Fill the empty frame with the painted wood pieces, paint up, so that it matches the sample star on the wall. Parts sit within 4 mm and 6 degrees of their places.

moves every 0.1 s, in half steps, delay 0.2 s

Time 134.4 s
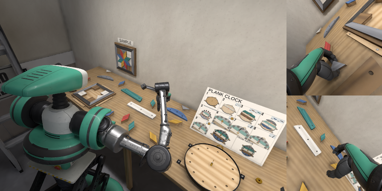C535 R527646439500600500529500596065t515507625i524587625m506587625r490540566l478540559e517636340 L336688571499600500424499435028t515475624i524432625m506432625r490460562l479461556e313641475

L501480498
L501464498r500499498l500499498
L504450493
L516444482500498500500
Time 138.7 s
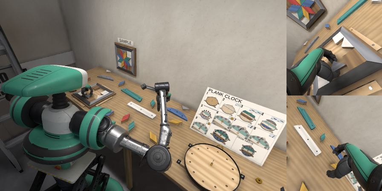C535 R527646439500600500529500596065t515507625i524587625m506587625r490540566l478540559e517636340 L384686518499600501434500425033t515478624i524430625m506430625r490458556l478458551e293639459

L502492504484500514500i500498500r500501504l500501503
L506488506476500520500r500502507l501502505
L507488504472500523500m500499500r500501505l501500503
L501492498476500520500r500500504l500500503
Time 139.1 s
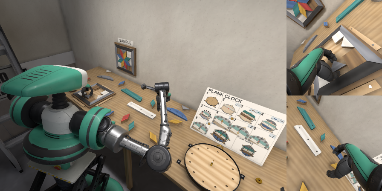C535 R527646439500600500529500596065t515507625i524587625m506587625r490540566l478540559e517636340 L384685518493600494434491425038t515480624i524427625m506427625r490459560l478460554e295639461

L492494490r500500502l500500502
L483496482495500504500r500500502
L480498479l501500501
L482500480l501500501
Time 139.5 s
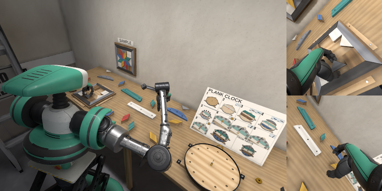C535 R527647439500600500529500596065t515507625i524587625m506587625r490540566l478540559e517636340 L383684517483597480436474427039t515480624i524426625m506426625r490460565l478460558e302638468

L486500484
L492500490l500501501
L499498497e497492498
L502492504
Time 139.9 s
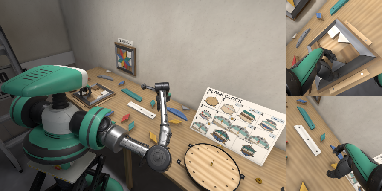C535 R527646439500600500529500596065t515507625i524587625m506587625r490540566l478540559e517636339 L379684513483596480437474427040t515480624i524426625m506425625r490459566l479460559e299638465

L504478505
L503474502
L502482501
hold
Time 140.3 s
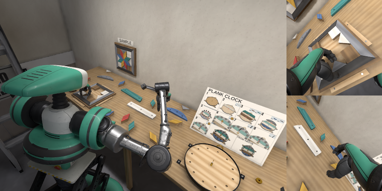C535 R527646439500600500529500596065t515507625i524587625m506587625r490540566l478540559e517636340 L380681513483596480437473427040t515480624i524426625m506425625r490460566l478461559e299636465

hold
hold
R510506506500508500500t500498500i500502500m500501500 L498490499504500498500
R523514516500520500500t500496500i500504500m500503500 L497478498506500494500
R541526530500538500500t500494500i500506500m500506500 L486462496510500492500
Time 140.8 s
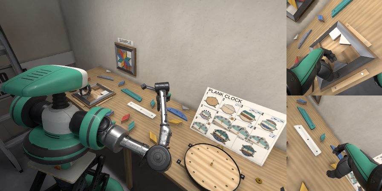C535 R527646439500600500529500596065t515507625i524587625m506587625r490540566l478540559e517636340 L380680513483596480437473427040t515480624i524426625m506426625r490460566l478461559e299636465

R558536543500552500500t500497500i500503500m500503500 L467450492511500490500
R571546556501564498500t500493500i500506500m500507500 L439440488512500488500
R580552561499574497500t500496500i500503500m500504500 L413436484512500488500
R585554564499578497500t500492500i500508500m500508500 L393438479510500492500
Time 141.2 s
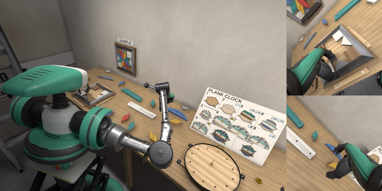C535 R535652445499600500551501586075t515502625i524592626m506592625r490540566l478540559e520634344 L377673513488598486435481426040t515480624i524426625m506426625r490460566l478461559e295634461

R587556565499578497500t500497500i500504500m500503500 L383440477509500494500
R587556565500578496500t500496499i500505500m500505500 L380442478507500493500
R584554566500578496500 L380442478506500494500e466502406
R584552566500574496500e500506629 L386446479506500494500e481510420
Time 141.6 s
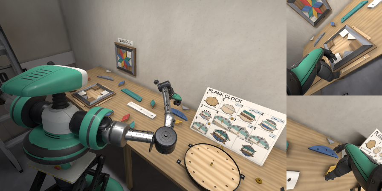C535 R553663458498600500588502548091t515493625i524600626m506599625r490540566l478540559e526633362 L357660509494600494435492425040t515480624i524426625m506426625r490460566l478461559e282632441

R580550565499566497500e489504632 L400452483506500494500
R571538560500550496500t500499500 L426464487
R557530552500534496500 L451476491501502498500
R541520537502520497500 L477488495
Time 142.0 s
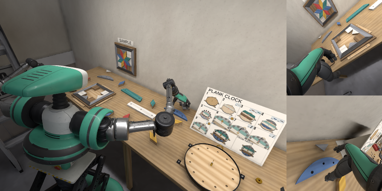C535 R570674472498600500600502498095t515492624i524602625m506602625r490540566l478540559e526634388 L334649505499600500434499424040t515480624i524426625m506426625r490460566l478461559e276633423

R523510524501508498500
R512502512 L498500499
hold
hold
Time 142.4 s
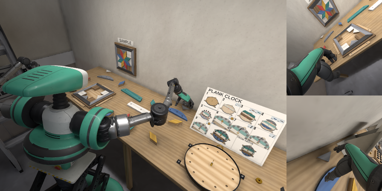C535 R579679480499600500598501481096t515491624i524602625m506602625r490540566l478540559e522635405 L328646503500600501434500425040t515480624i524426625m506426625r490460566l478461559e276634420

hold
hold
R501504503
R501510506
R502520508
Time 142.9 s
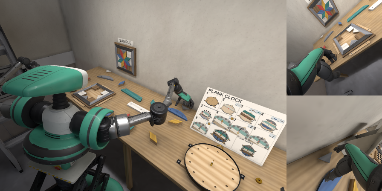C535 R579679481500600500598500481096t515491624i524602625m506602625r490540566l478540559e521635406 L327646503500600500434500425040t515480624i524426625m506426625r490460566l478461559e276634420

R502526508503498499500
R501522503
R500514500
hold
